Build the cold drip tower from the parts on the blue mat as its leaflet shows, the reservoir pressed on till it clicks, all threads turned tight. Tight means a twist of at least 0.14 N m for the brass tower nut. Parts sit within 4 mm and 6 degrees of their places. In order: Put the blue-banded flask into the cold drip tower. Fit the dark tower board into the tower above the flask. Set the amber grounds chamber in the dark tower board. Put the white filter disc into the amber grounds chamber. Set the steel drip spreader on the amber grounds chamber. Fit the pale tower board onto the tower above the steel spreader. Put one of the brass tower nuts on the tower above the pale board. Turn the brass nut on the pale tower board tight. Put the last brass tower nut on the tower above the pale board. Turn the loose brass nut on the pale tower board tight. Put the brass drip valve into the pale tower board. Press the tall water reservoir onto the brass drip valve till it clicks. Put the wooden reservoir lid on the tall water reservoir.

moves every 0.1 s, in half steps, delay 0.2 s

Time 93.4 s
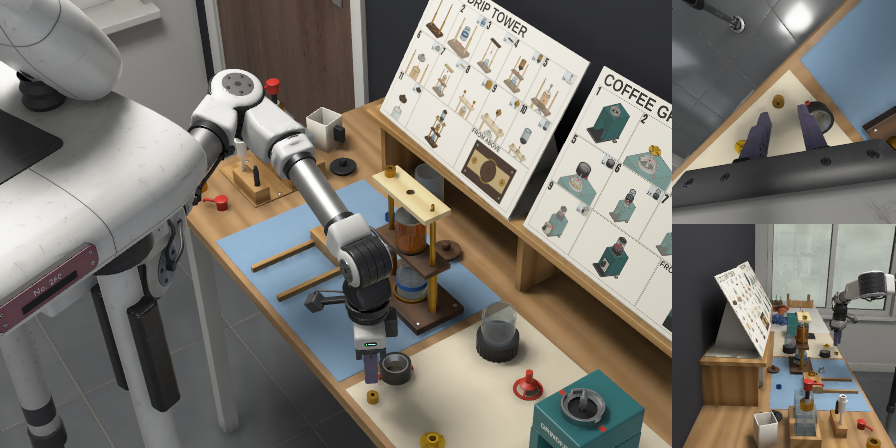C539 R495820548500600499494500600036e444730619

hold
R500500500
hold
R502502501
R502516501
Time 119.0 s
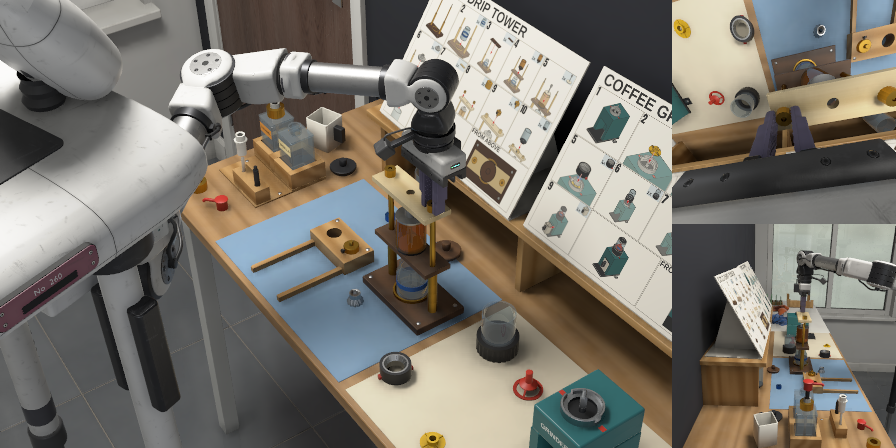C539 R524772595500600500456500590019e437722620

R499500502500620500500
R500500500502620501500
R500500500502620501500
R500500500500620500500
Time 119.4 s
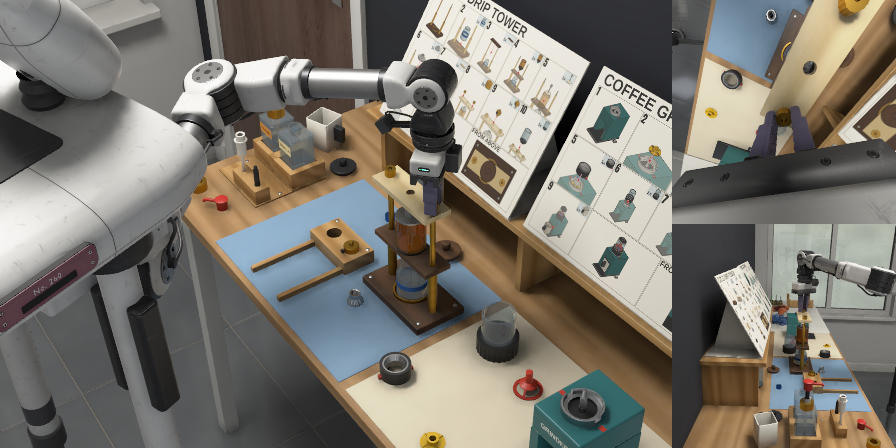C539 R524772595501600499542500591019e437727620

R500500500500620500500e498490499
R500500500500622500500
R498500499500622500500
R498500499500620500500
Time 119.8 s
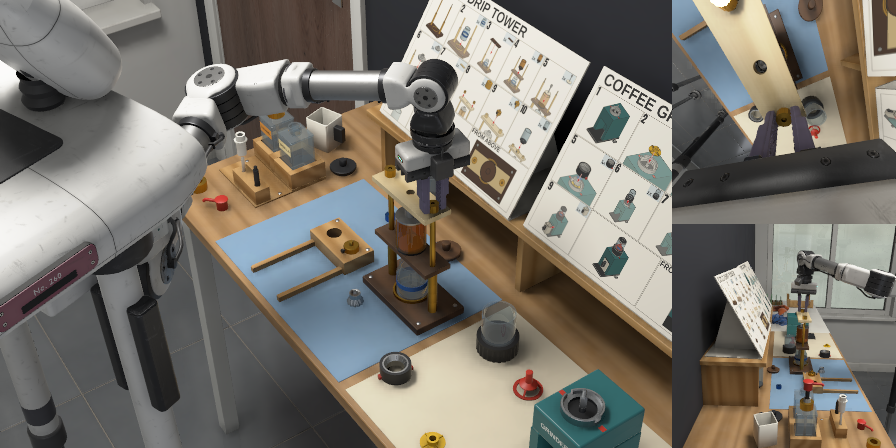C539 R524772595501600500597500525019e438728621

R498500499502620501500
R498500499502620501500e499482497
R498500499500620500500
R497500501500614500509
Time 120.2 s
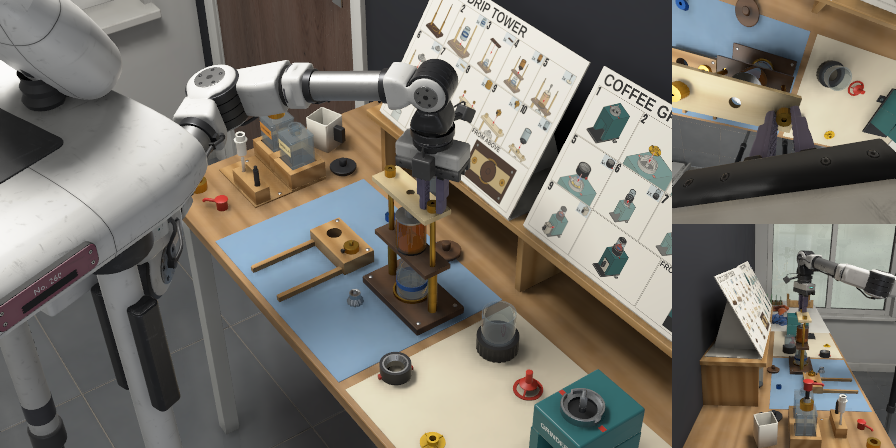C539 R524772595500600500580499441019e438729621

R497500501500584500500
R497500501502546501500
R500498500502520501500
hold
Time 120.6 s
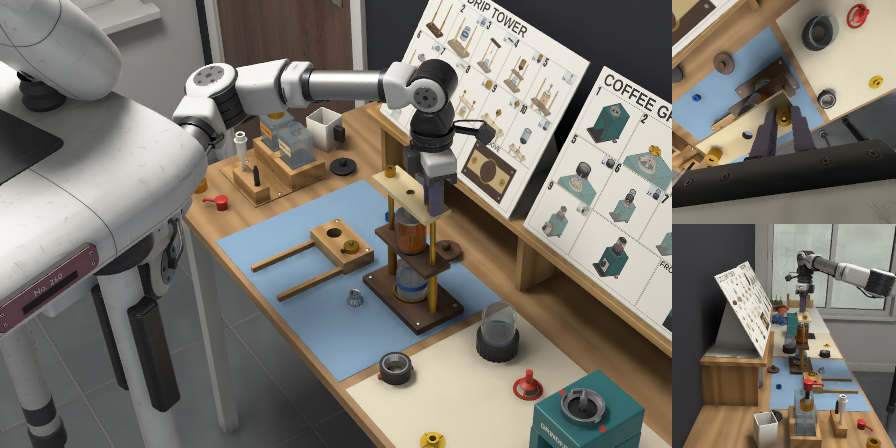C539 R524772595501600499515499401026e438728621

hold
hold
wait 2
R500502500498452499500
R500502500498404499500
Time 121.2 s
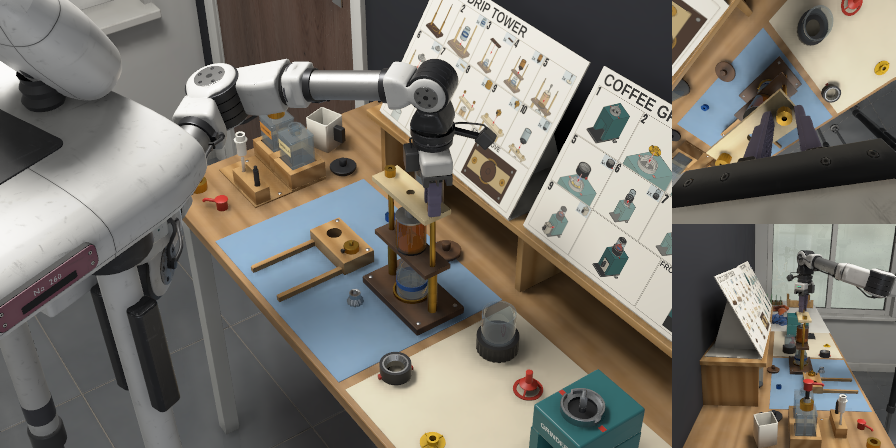C539 R524771595500600500507500400028e438728621

R500500500500384500500
R500500500499382502500
R500500500500382500500
R499500502500382500500
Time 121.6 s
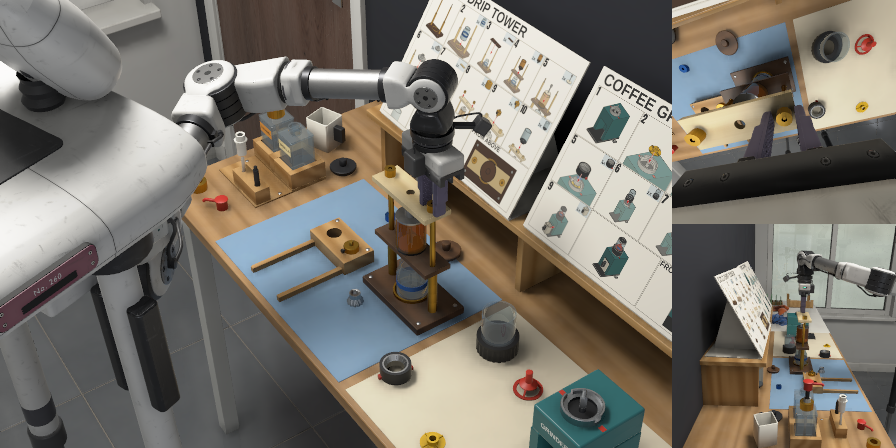C539 R524772595500600500558500419028e437726620

R500500500500382500500
R500500500500382500500
R500500500500382500500
R500500500500382500500
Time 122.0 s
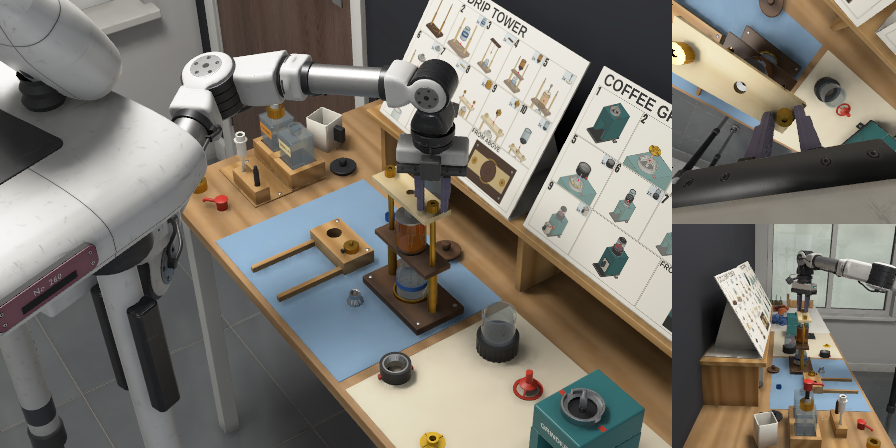C539 R524772595500600500600500493028e437722620

R500500500498384499500
R500500500501384498500
R500500500500382500500
R500500500500382500500
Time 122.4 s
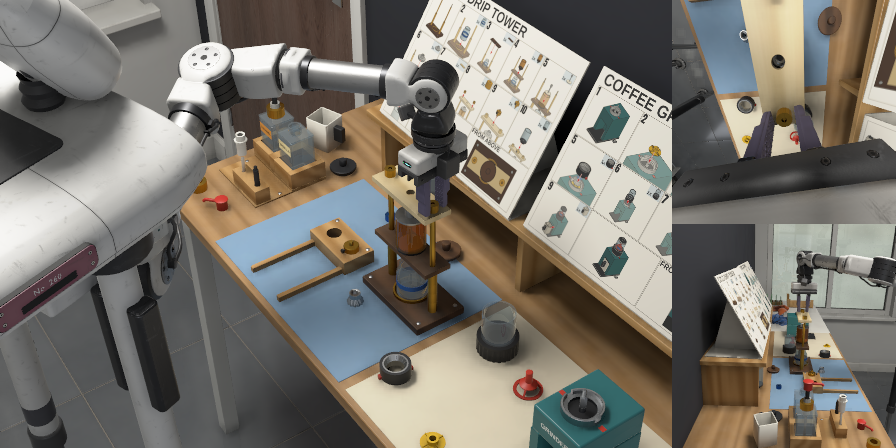C539 R524772595500600499570500571028e436717619

R500500500500382500500
R500500500500384500500e497486496
R500500500500384500500e497500501
R500500500500382500500
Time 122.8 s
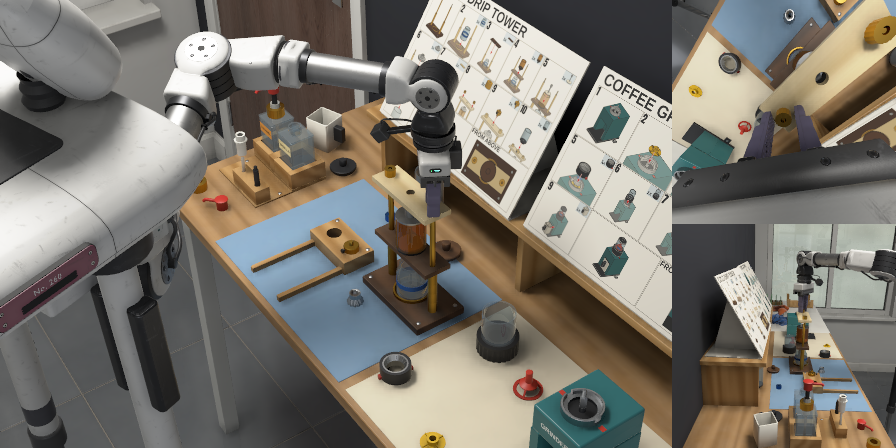C539 R524772595500600500491500600028e436711617

R500500500500382500500e499504502
R501498498500382500500
R500502500500382500500e498496499
R500500500500382500500e499506502
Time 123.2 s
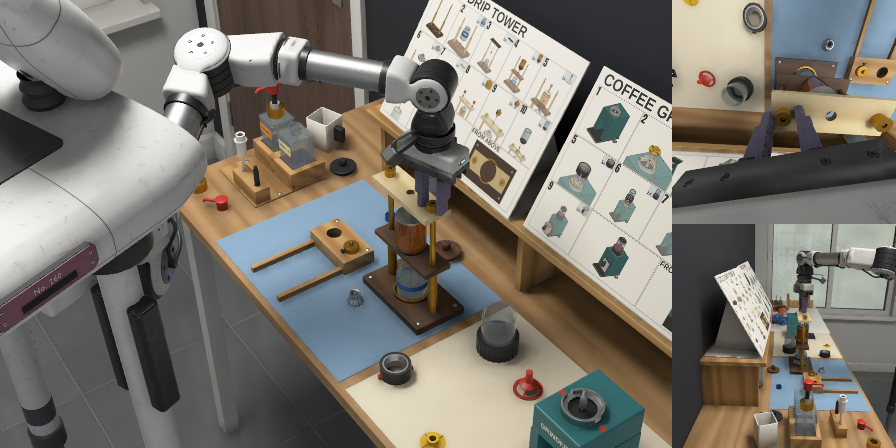C539 R524772595500600500418500558028e436711617

R500500500500382500500
R500500500500390500484e498484495
R500500500500420500500
R500500500500454500500
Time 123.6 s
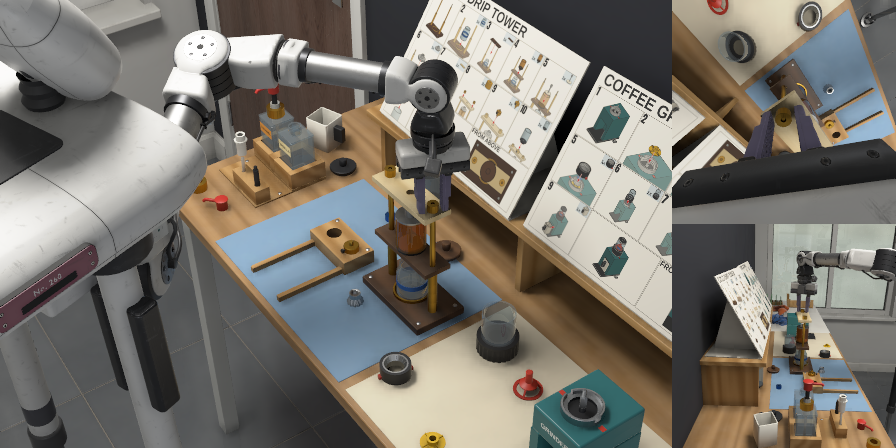C539 R524772595500600499403500474028e436711617

R500500500500480500500
hold
R500500500
hold
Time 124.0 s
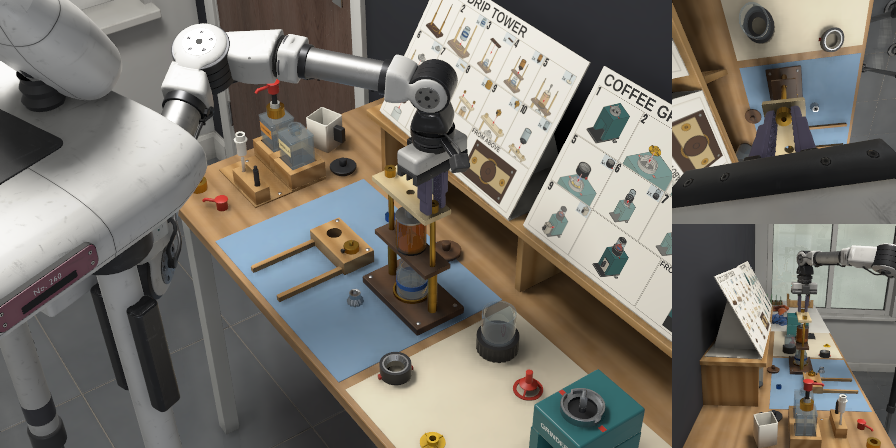C539 R524772595500600499421500438019e435708616

R500500500500500500492
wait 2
R500500500500548500500
R500500500500596500500
R500500500500616500500
R500500500500618500500
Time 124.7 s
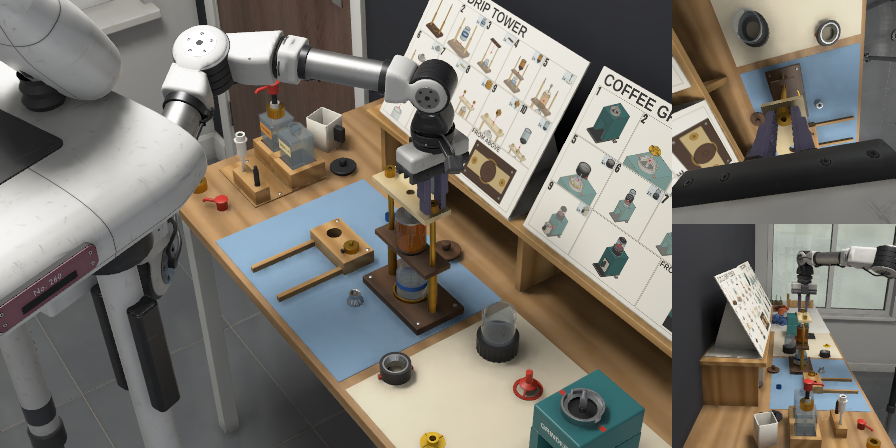C539 R524772595500600499409500458019e435709616

R498500499500618500500
R498500499500618500500
R498500499500618500500e503532508
R498500499500618500500
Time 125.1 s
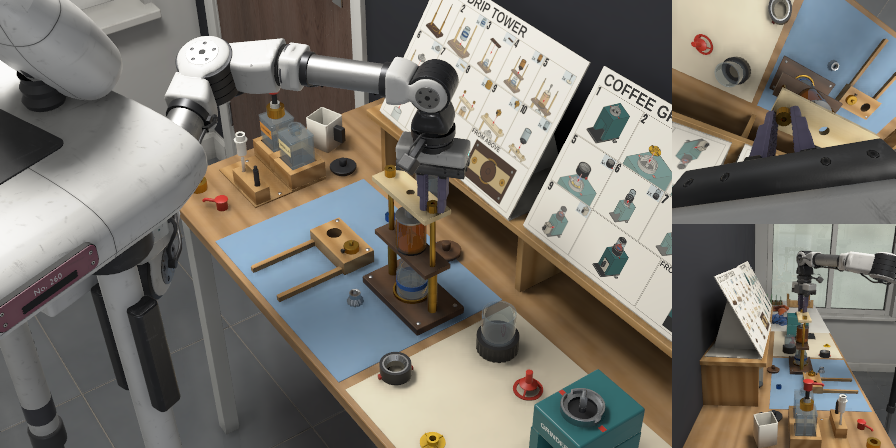C539 R524772595500600499409500542019e436715618

R498500499500618500500
R498500499500618500500
R497500501500618500500
R497500501500618500500
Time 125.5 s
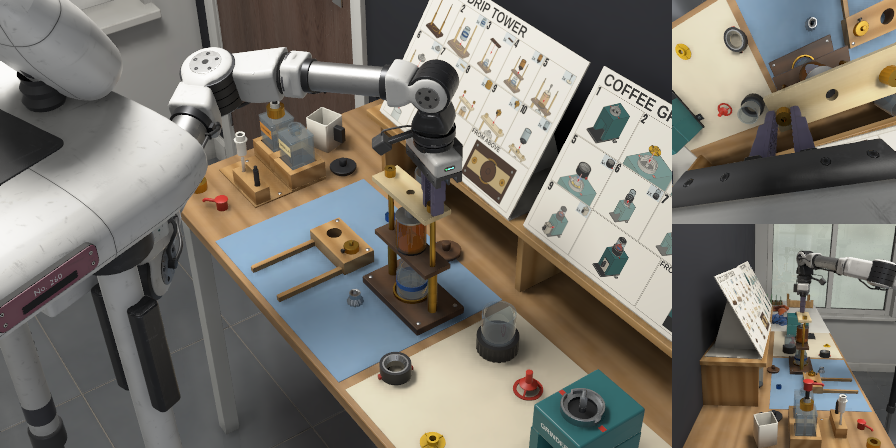C539 R524772595500600500474500596019e437720619

R497500501500618500500
R497500501500618500500
R497500501500618500500
R497500501500614500500
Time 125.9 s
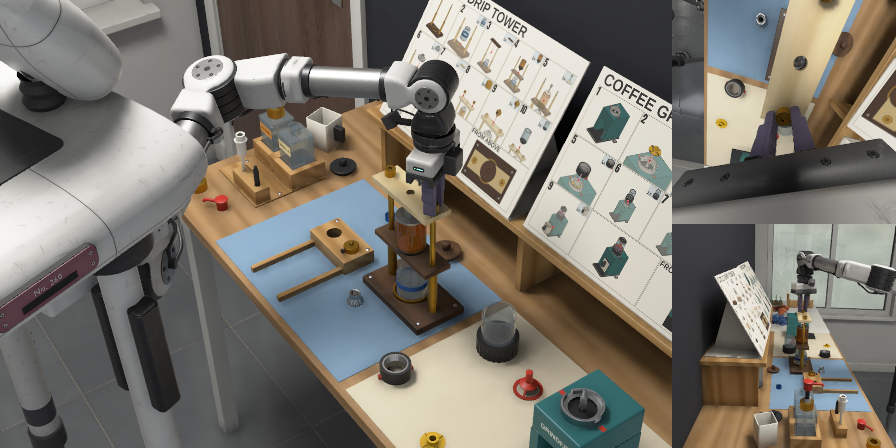C539 R524772595500600499557500582019e437724620

R497500501500604500500
R499500502502590501500
R499500502502574501500
R499500502500562500500
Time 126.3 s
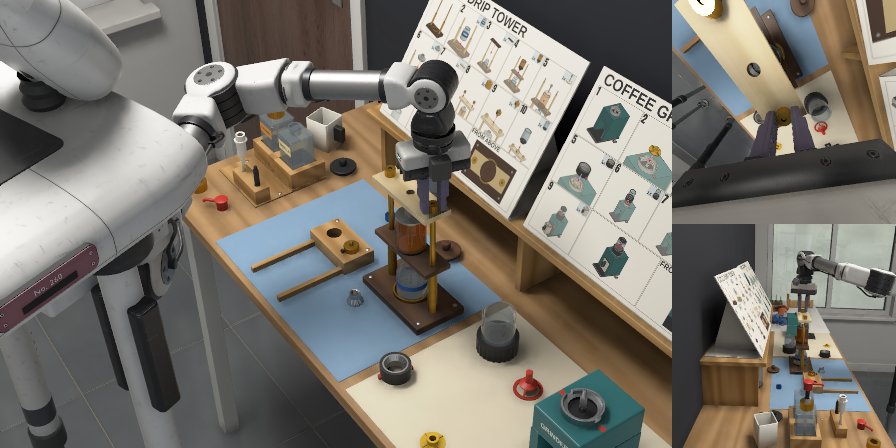C539 R524772595500600499599500516019e438728620

R499500502500558500500e496490500
R499500502500558500500e494480499
R499500502500556500500
R499500502500556500500
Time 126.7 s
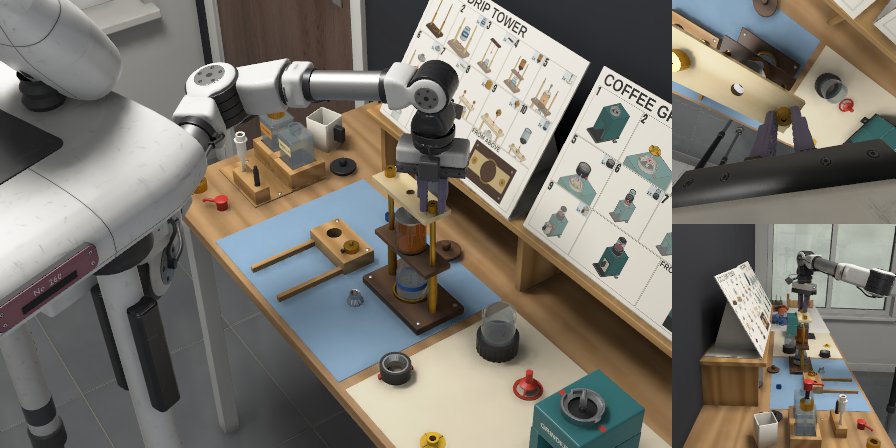C539 R524772595500600499595500470019e438728620

R499500502500556500500
R499500502500554500500
R498500499500542500500
R500500500500488500500
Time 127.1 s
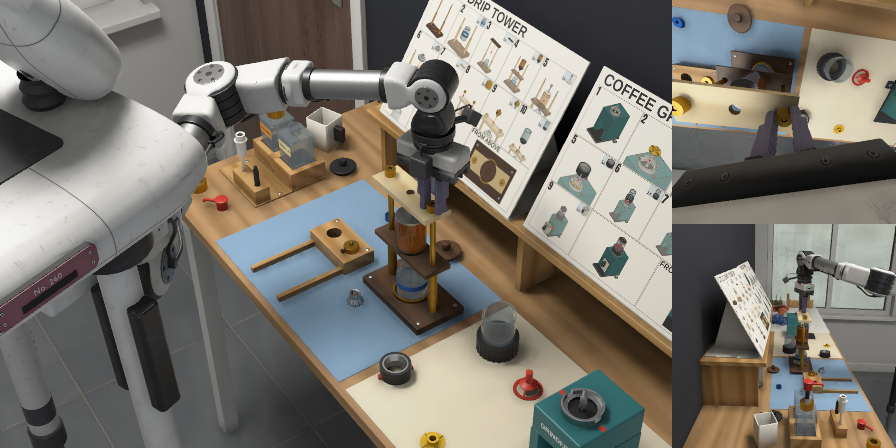C539 R524772595500600499575499434019e438727620

hold
hold
hold
hold
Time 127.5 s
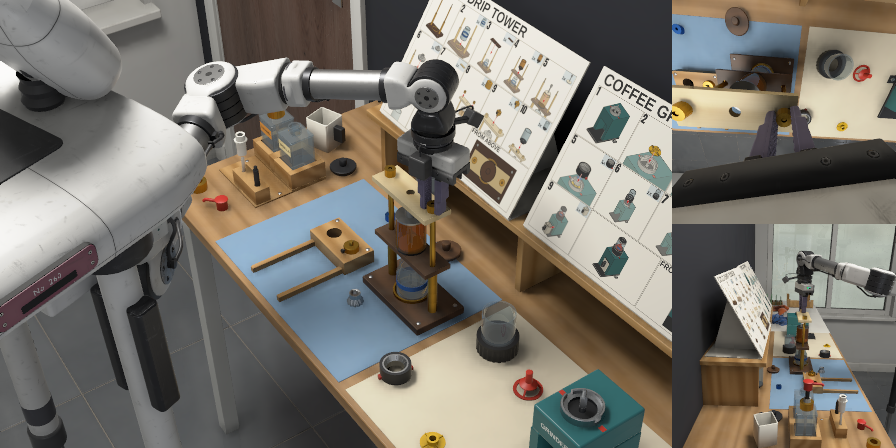C539 R524772595500600499575499434018e438727620

R500500500500512500500
R500500500500526500500
R500500500500522500500
hold
R498500499500504500500
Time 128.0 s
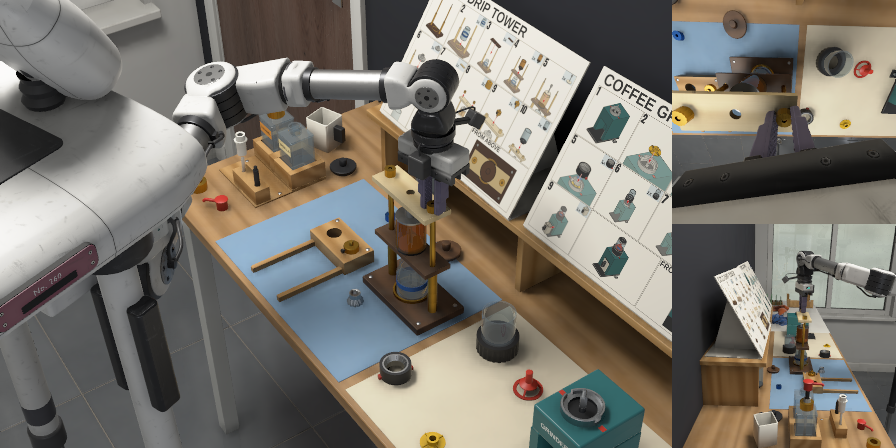C539 R524772595500600499570499428019e438728620

hold
R498500499500502500510
hold
hold
R500500500500502500500
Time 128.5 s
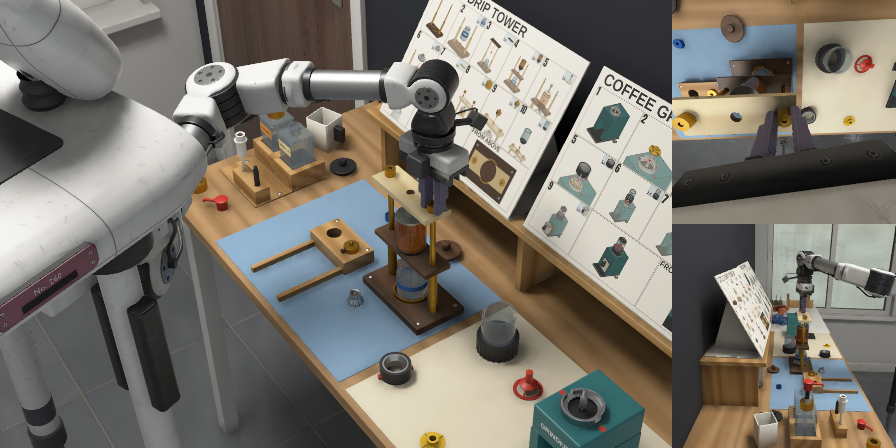C539 R524772595500600499567499426018e438728621

R500496500
R497482501
R492468503
R468464510500504500500e465462502
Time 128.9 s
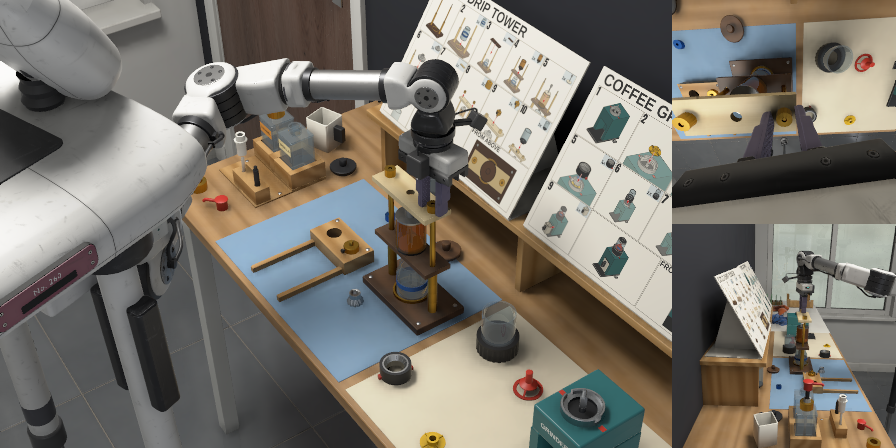C539 R524772595500600499566499425028e438728620

R439470518500508500503e433460508
R410488530500508500500e405482514
R396510541500510500508
R396534552499508502500
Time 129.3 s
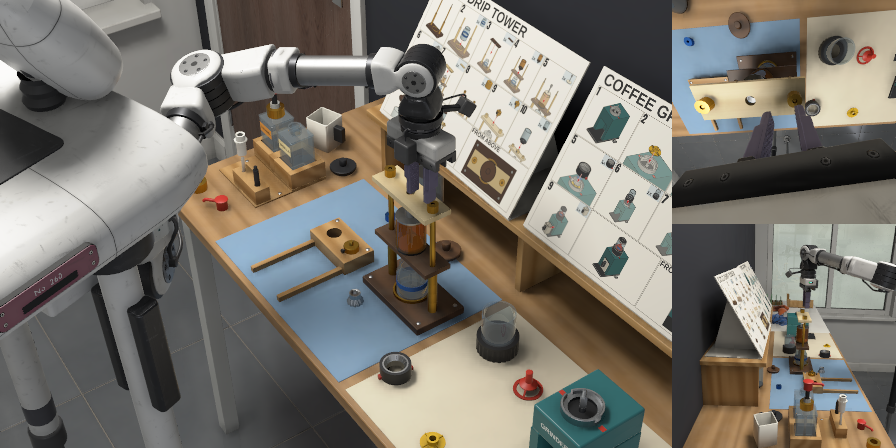C539 R517765597500600499564499423028e431721621

R403552560499506502513
R417566565
R427576571500500500503
R443584574500496500500
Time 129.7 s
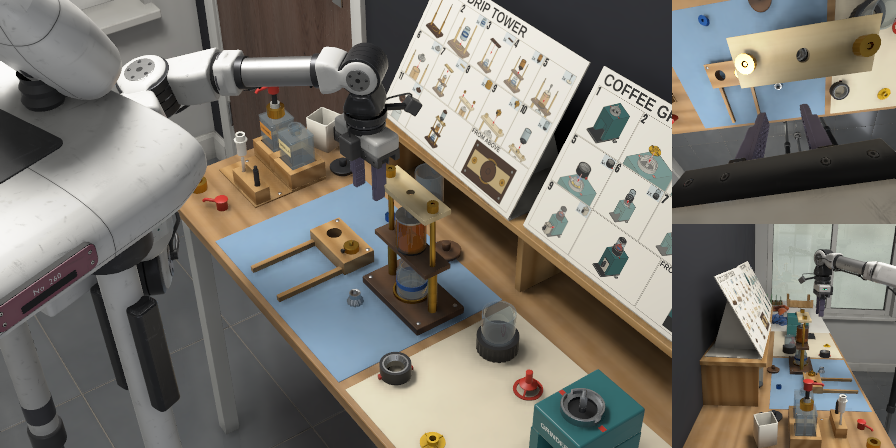C539 R496771608500600499560499420041e407726624

R458590577500490500500
R477598574500482500500
R499600567501478498500
R523594550502476501500
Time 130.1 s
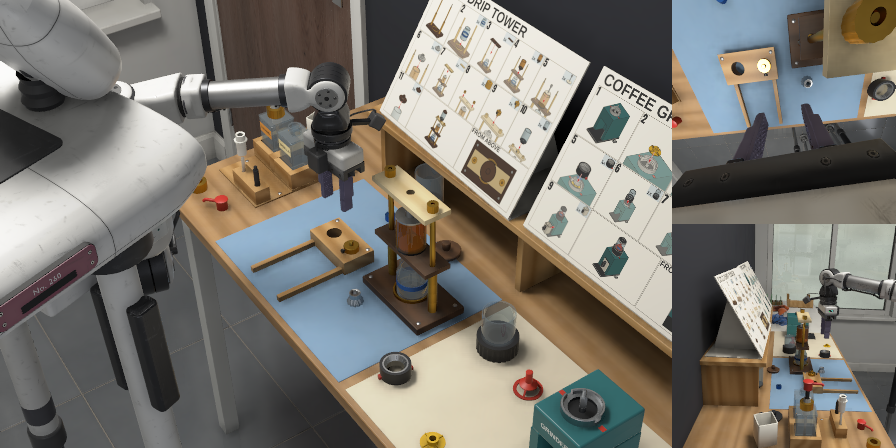C539 R483789623501600499562499421044e392737622

R539584534502476501500
R536566518502482501500
R523546507502490501500
R511522501
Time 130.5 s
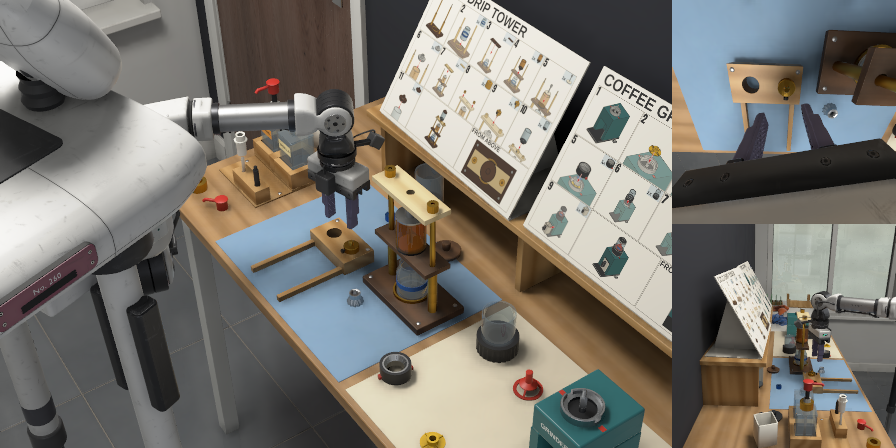C539 R486809635501600499574499433044e396746623

R504506500
hold
hold
R499522497
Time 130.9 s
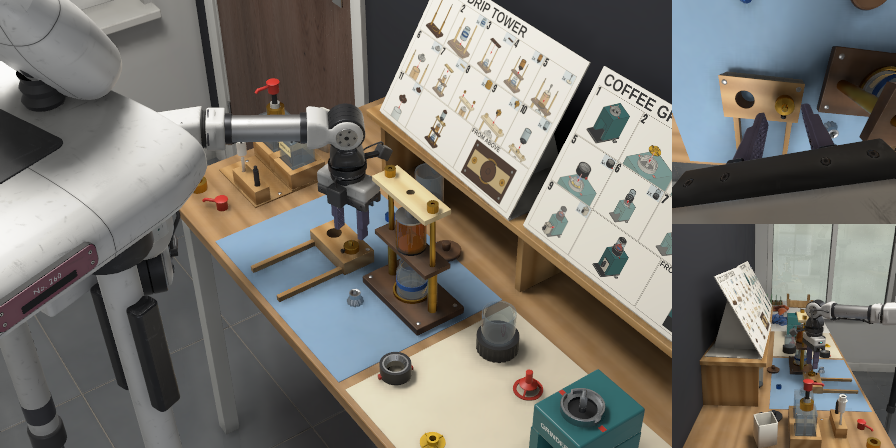C539 R489815636500600499577500436044e400749624

R498542495
R497548496e500534496
R500538500e502526496
R500524500
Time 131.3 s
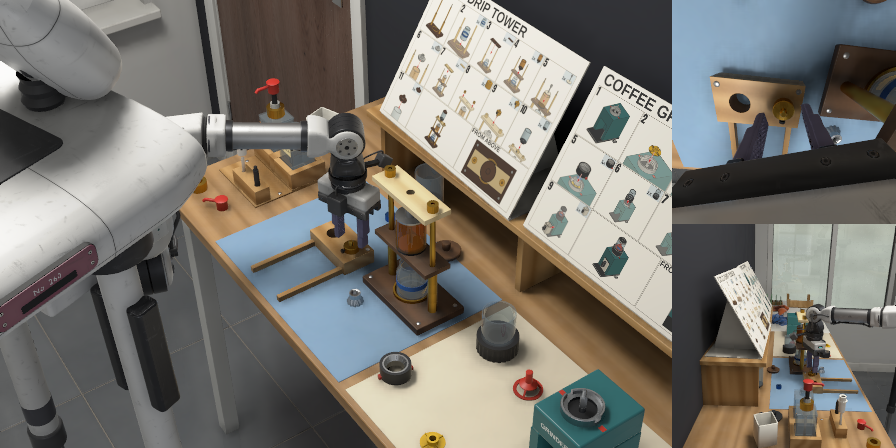C539 R489821635500600499577500436044e400751623

hold
hold
R500498500500500500460
R500498500500500500460
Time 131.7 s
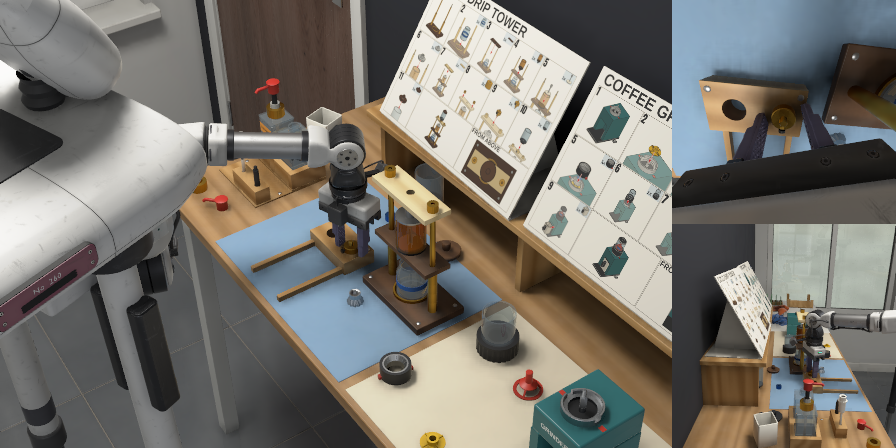C539 R489825635500600500577500436044e400755623

R500500500500500500460
R500500500500500500461
hold
hold
hold
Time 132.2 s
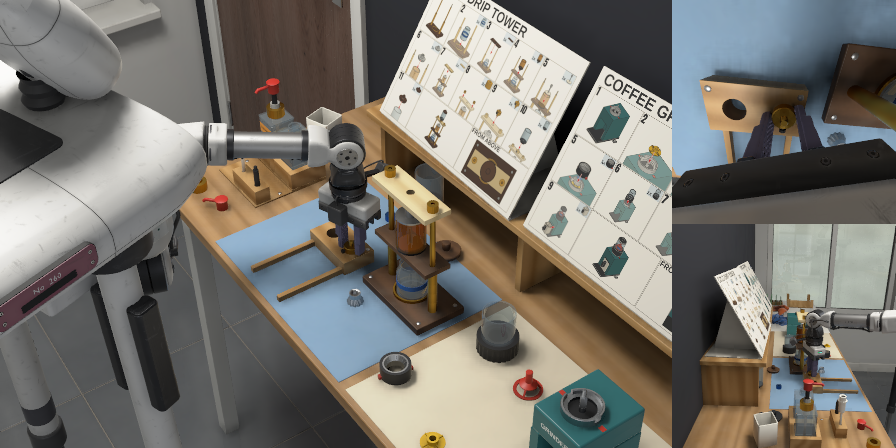C539 R489825635500600500577500436029e400755623

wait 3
R500484500
R500464500
R497448501
R494438499
R487418495498502499500
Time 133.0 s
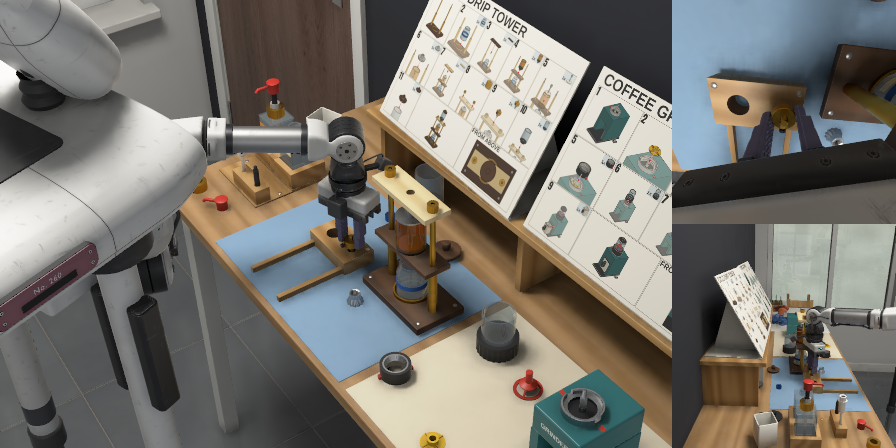C539 R489820635500600500577500436029e400753623

R477400493498504499500
R473386482500504500500e468448497
R478382468500506500500
R492382455499506502500
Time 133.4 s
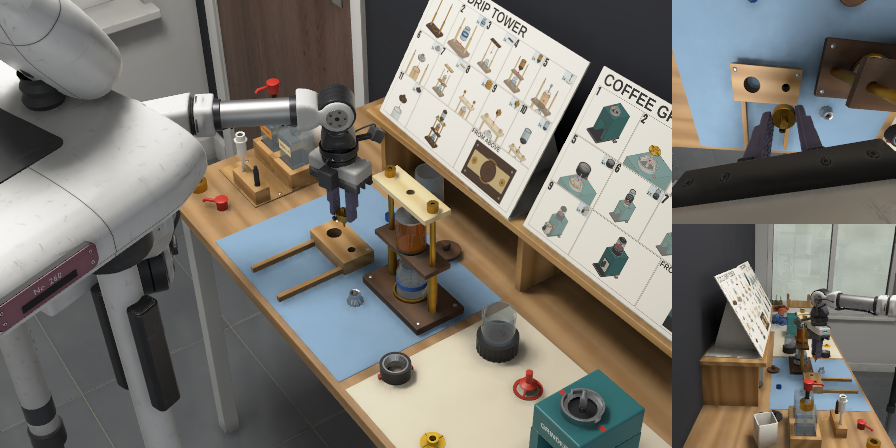C539 R485801634501600499576499435029e396744623

R508386446499506502500
R530394437
R552406435
R577424438500496500500e583422496
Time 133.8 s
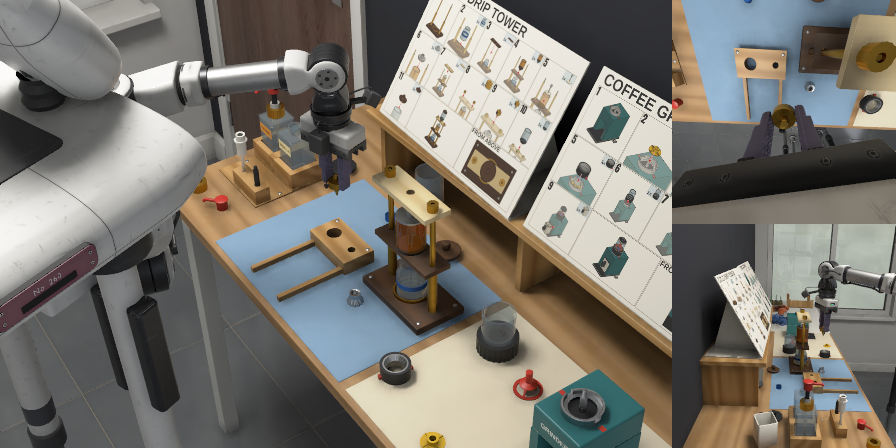C539 R485776624500600500573499432029e394731622

R597444447500494500500e594428492
R604470459500492500500e603460493
R598496472500494500500e598490494
R571514485500496500500e570504496
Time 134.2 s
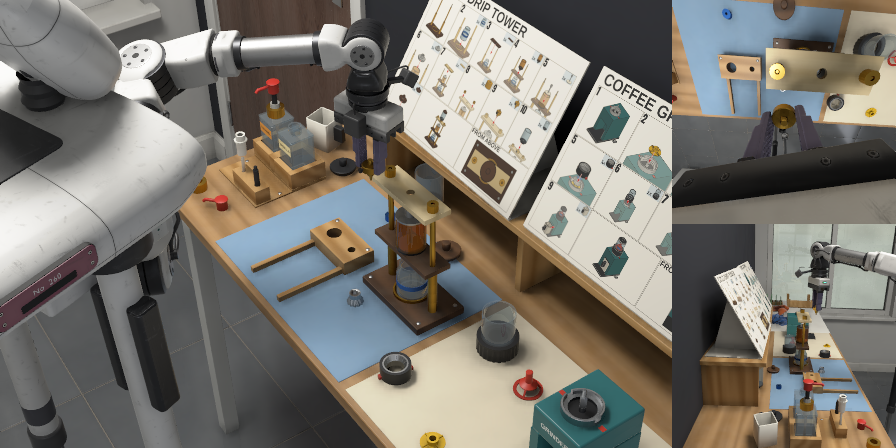C539 R502761611500600500575500434029e410717622

R544522493501496498500e539510498
R520516497e516508499
Re503500499
hold
